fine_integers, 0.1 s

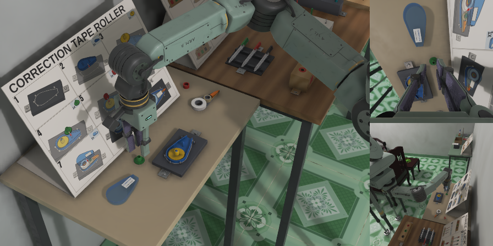R 666 312 839, -1 0 -100, 99 -11 -1, 24. Camera 61 898 1755, 44 -55 -71, -78 -62 -1
66582,31150,83912,-23372,-20953,151,2366

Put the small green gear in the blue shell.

66814,31328,82612,-23523,-20862,29,2366
